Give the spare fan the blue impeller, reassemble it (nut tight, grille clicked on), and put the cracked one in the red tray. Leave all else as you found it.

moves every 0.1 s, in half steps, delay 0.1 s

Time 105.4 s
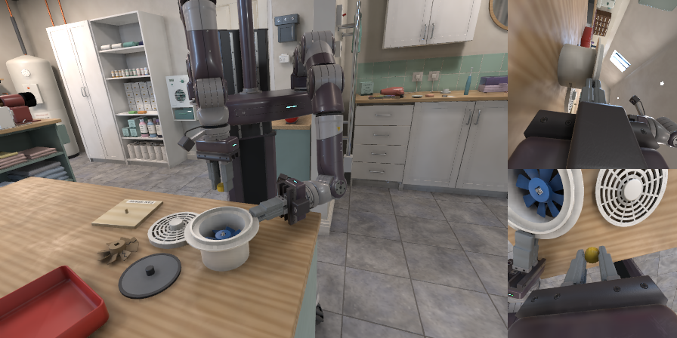C522 R476572396500600500411500546025e472449420 L496577370413502451498400500004e548514427

R507498417500482500500
R508498411498482501500
R508498411497482500500
R508498421497482500500
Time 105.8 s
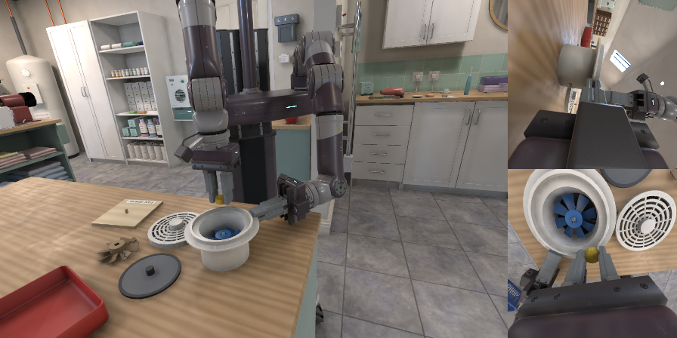C522 R478572377500600501405499532025e472454413 L496577370413502451498400500004e548514427

R507498437497484500500
R504498458498488501500
R503498476498492501500
R502498489
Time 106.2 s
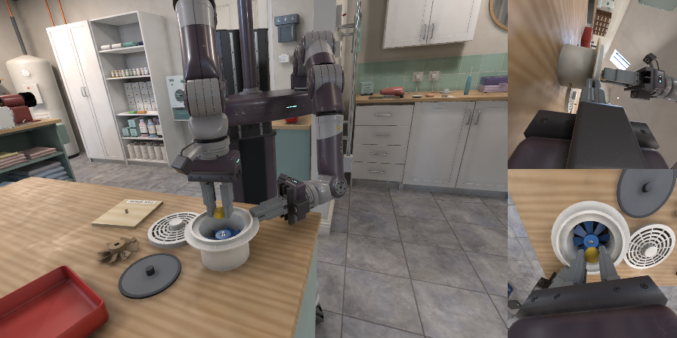C522 R479572364500600501402500521025e472460407 L496577370413502451498400500004e548514427

hold
hold
hold
R501508504
R501518504
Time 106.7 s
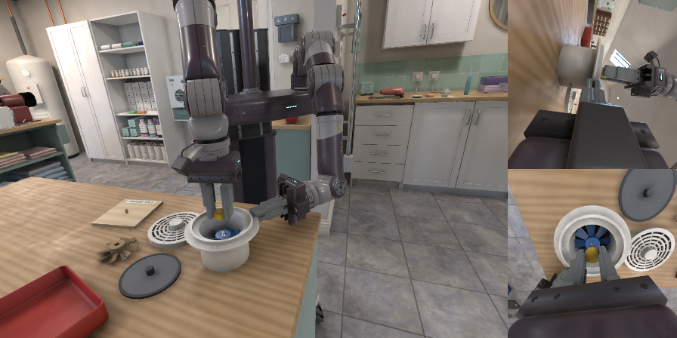C522 R479572363500600500402500520025e472460406 L496577370413502451498400500004e548514427

R500526503
R501528502
R501526502
R501520502
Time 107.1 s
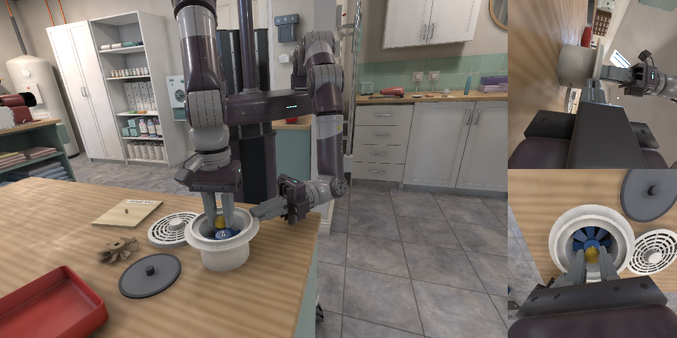C522 R479578363500600500402500520025e473464404 L496577370413502451498400500004e548514427

R500514503
R500510503
R501508502
R501506502499500498500
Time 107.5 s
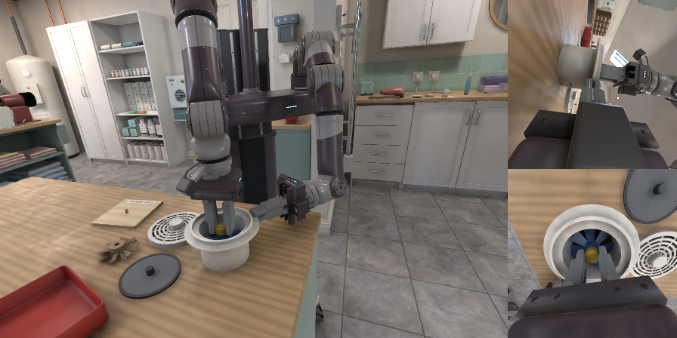C522 R479581363500600500402500520026e473467403 L496577370413502451498400500004e548514427

hold
hold
R501504502500516500500
R501504502500536500500
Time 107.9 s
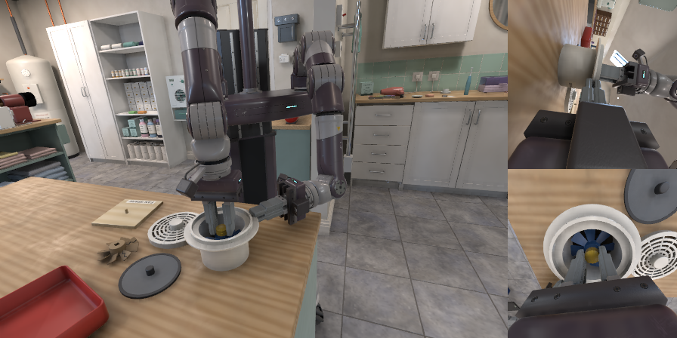C522 R479582363500600500402500520025e473467403 L496577370413502451498400499004e548514427

R501504502500566500500
R501504502500594500500
R501504502499608498500
R501504502499610498500
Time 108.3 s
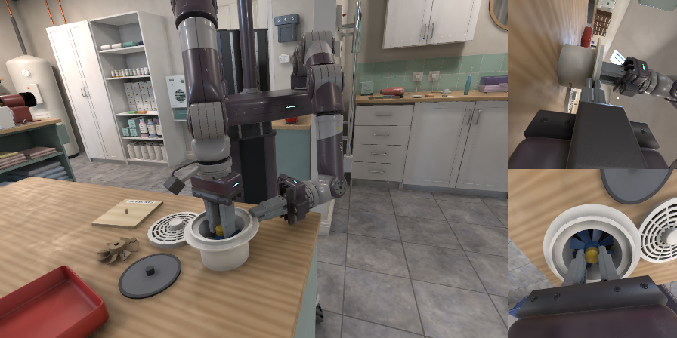C522 R479582363500600500422500563025e473468403 L496577370413502451498400499004e548514427

R501504502500610497500
R501504502500610497500
R500504503499610498500
R500502503499610498500
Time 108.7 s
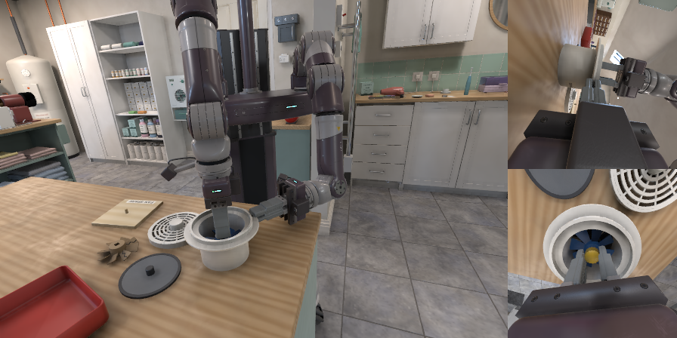C522 R479582363500600500494500600025e473468403 L496577370413502451498400499004e548514427

R500502503499610498500
R500502503500610500500
R500502503500610500500
R501502504499610498500
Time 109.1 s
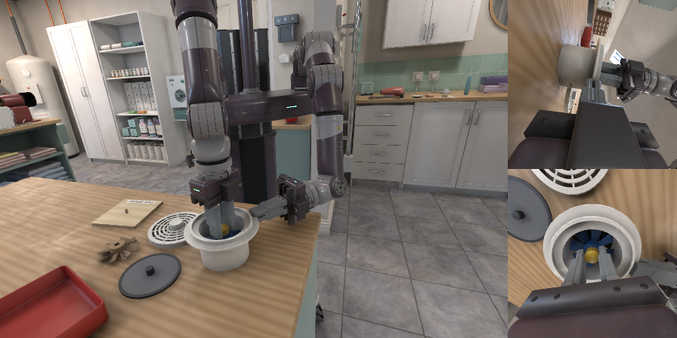C522 R479582363500600500570500572025e473467403 L496577370413502451498400499004e548514427

R501502504500610497500
R501502504502610499500
R501502504502610499500
R501502504500610497500
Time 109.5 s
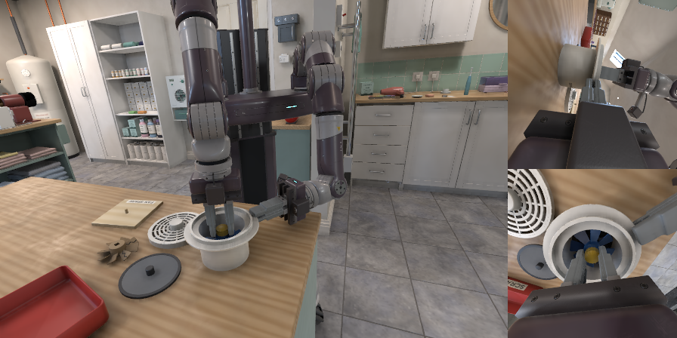C522 R479582363499600500600501497025e473467403 L496577370413502451498400499004e548514427

R502502503500610497500
R502502503500610497500
R502502503500610497500
R502502503500610497500
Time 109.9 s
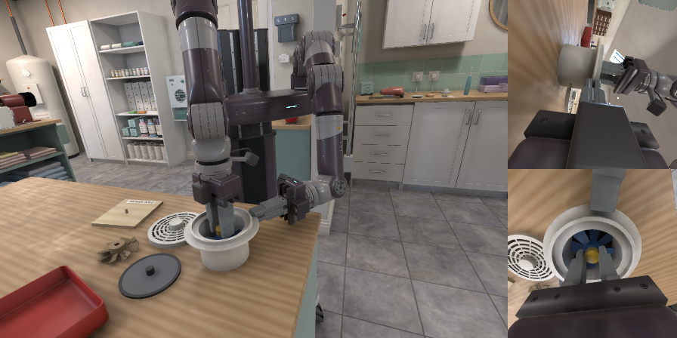C522 R478582363499600500565501424025e473468403 L496577370413502451498400499004e548514427

R502502503499610498500
R502502503499610498500
R502502503499610498500
R502502503499610498500
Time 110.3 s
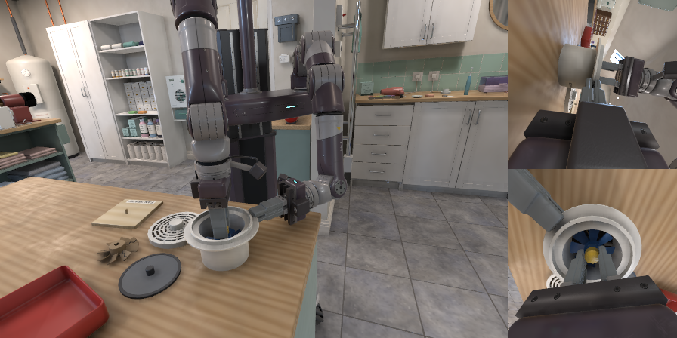C522 R478582363499600501498501400025e473468403 L496577370413502451498400499004e548514427

R504502502499610498500
R504502502499602498500
R503502500499564498500
hold
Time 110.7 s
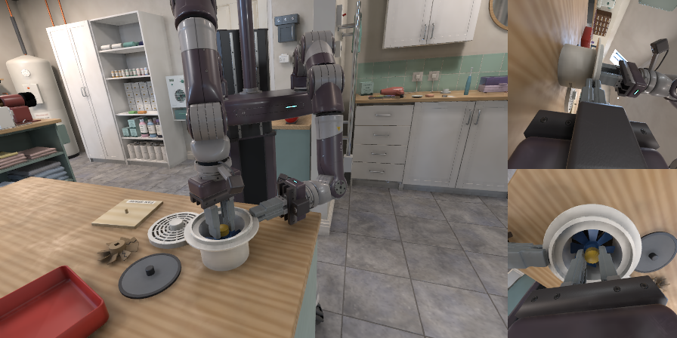C522 R478582363500600501420500440025e473468403 L496577370413502451498400499004e548514427

hold
hold
R501502502498498501514
R501502502498488501500
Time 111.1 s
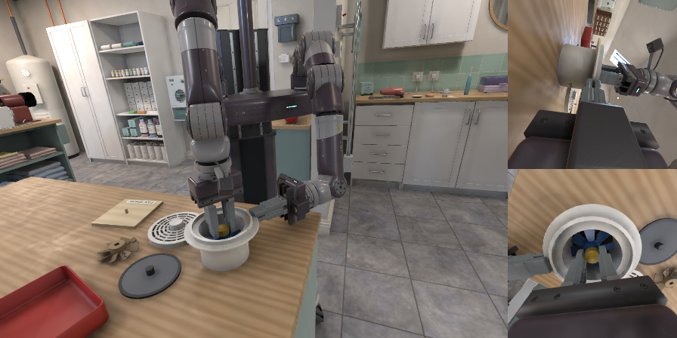C522 R478582363500600501415500448025e473468402 L496577370413502451498400499004e548514427

R501502502500452500500
R501498502500412500500
R501496502499396498500
R501498502499392498500
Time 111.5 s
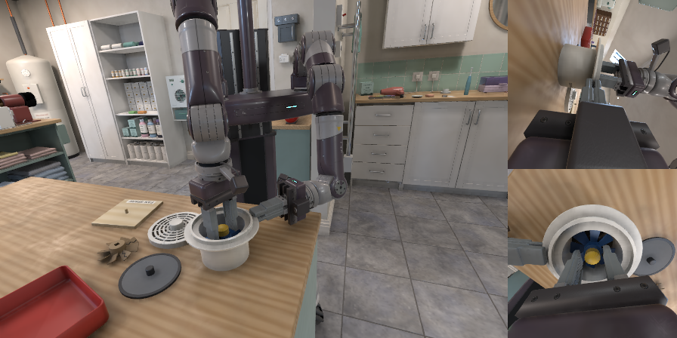C522 R479583363500600501439500421039e473468402 L496577370413502451498400499004e548514427

R501498502498392501500
R501498502498392501500
R501498502500392500500
R500498503501394502500
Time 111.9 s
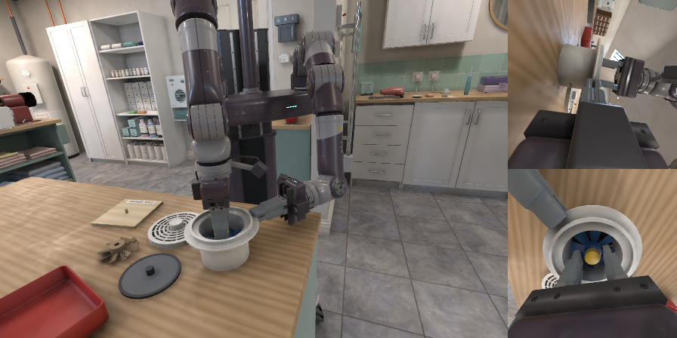C522 R479582363500600500516500401039e473468403 L496577370413502451498400499004e548514427

R500498503498394501500
R501498502500392500500
R501496502500392500500
R501498502498392501500
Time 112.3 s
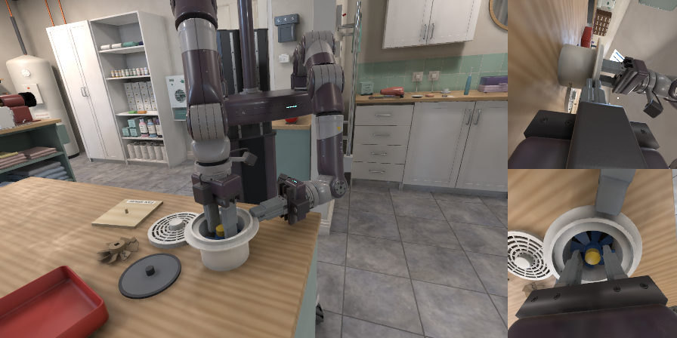C522 R479582363500600500577500436039e473468403 L496577370413502451498400499004e548514427

R500498503498392501500
R501498502501392502500
R501498502501394502500
R501498502498394501500
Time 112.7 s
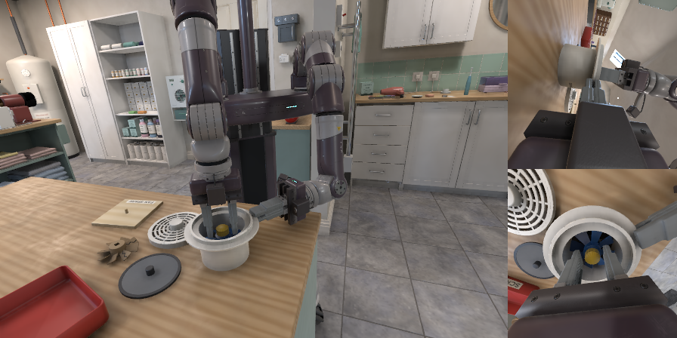C522 R479582363500600500597500523039e473468403 L496577370413502451498400499004e548514427

R500498503498392501500
R500498503500392500500
R501498502500392500500
R500498500498392501500
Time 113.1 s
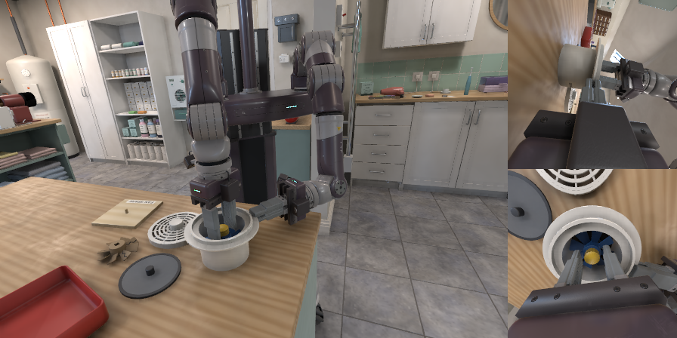C522 R479582363500600500549500587039e473467403 L496577370413502451498400499004e548514427

R501498502498392501500
R501496502498392501500
R501496502498394501500
R500498503501394502500
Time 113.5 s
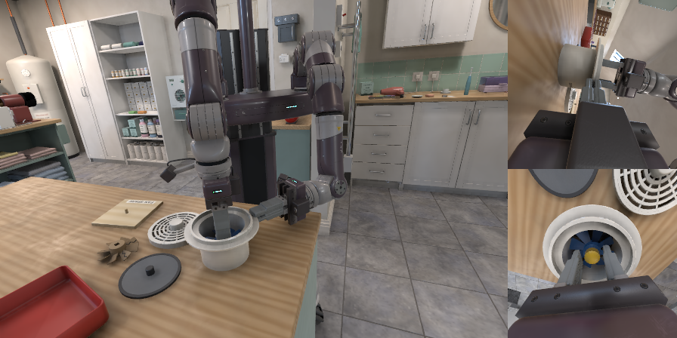C522 R479582363500600500470500595039e473467403 L496577370413502451498400499004e548514427

R500498503501392502500
R501498502500398500460
R501498502500436500500
R501498502500482500500
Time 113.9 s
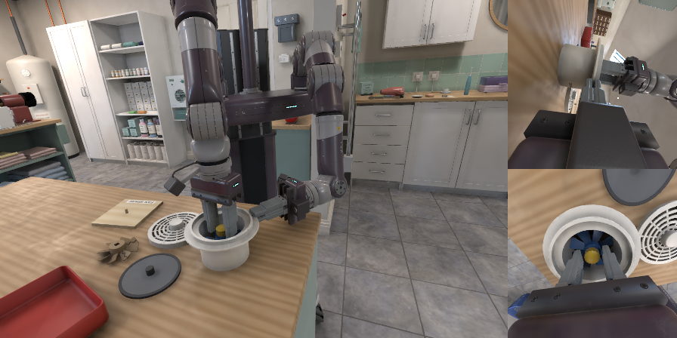C522 R479582363500600501410500544026e473467403 L496577370413502451498400499004e548514427

R501498502499540498500
R501498502499586498500
R501498502500606500500
R501498502500608500500
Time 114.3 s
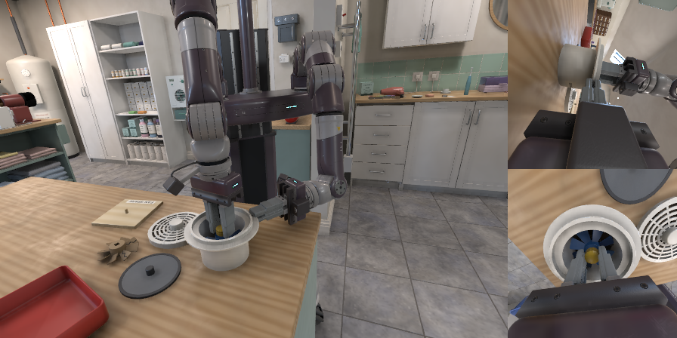C522 R479582363500600500417500556025e473467403 L496577370413502451498400499004e548514427

R501498502500608500500
R501498502500608500500
R501498502500610500500
R501498502499610498500
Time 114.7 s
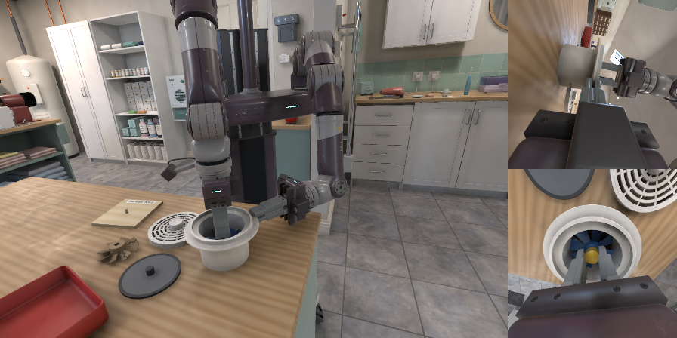C522 R479582363500600500494500600025e473467403 L496577370413502451498400499004e548514427

R501498502499608498500
R500498503500608500500
R500498503500608500500
R501498502499608498500
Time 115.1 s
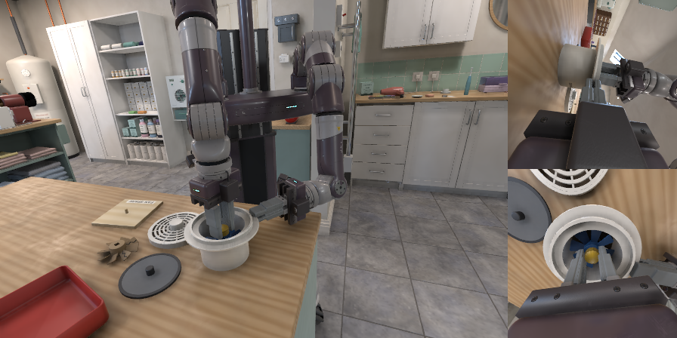C522 R479582363500600500570500571025e473467403 L496577370413502451498400499004e548514427

R501498502499610498500
R501498502499610498500
R501498502499608498500
R501498502499608498500
